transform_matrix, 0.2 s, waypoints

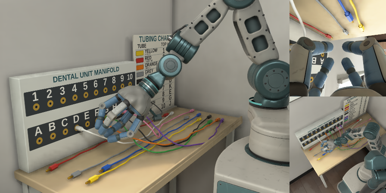R 482 179 930, 41 63 -66, -41 77 48, 32, tips 0 -26 157, 26 0 158, 0 25 157, -25 0 157. Camera -70 745 1212, 58 -79 -23, -81 -59 -1
matrix: -0.814 -0.415 0.406 0.482 -0.078 0.772 0.631 0.179 -0.576 0.482 -0.661 0.930; gripper: 0.032; thumb: 0.000 -0.026 0.157; index: 0.026 0.000 0.158; middle: 0.000 0.025 0.157; ring: -0.025 0.000 0.157

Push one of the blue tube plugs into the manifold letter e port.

matrix: -0.774 -0.608 0.178 0.472 -0.332 0.628 0.704 0.183 -0.540 0.486 -0.688 0.903; thumb: 0.000 -0.026 0.158; ring: -0.026 0.000 0.157
